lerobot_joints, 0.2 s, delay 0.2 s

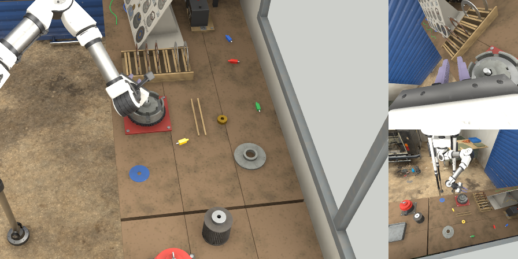R joints -60 109 119 119 122 107 -114, 662 265 939, 5 89 -46, 84 -29 -46, 20. Torso joints 660. Base. Camera 758 -1023 2274, 6 63 -78, 100 -2 6
{"j1.pos": -59.7, "j2.pos": 109.3, "j3.pos": 119.2, "j4.pos": 118.5, "j5.pos": 122.5, "j6.pos": 107.1, "j7.pos": -114.1, "grip.pos": 19, "t1.pos": 659.6, "forward.pos": 0.0, "left.pos": 0.0, "turn_left.pos": 0.0}

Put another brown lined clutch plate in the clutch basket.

{"j1.pos": -67.5, "j2.pos": 105.3, "j3.pos": 114.8, "j4.pos": 107.1, "j5.pos": 123.0, "j6.pos": 103.3, "j7.pos": -128.4, "grip.pos": 19, "t1.pos": 659.7, "forward.pos": 0.0, "left.pos": 0.0, "turn_left.pos": 0.0}
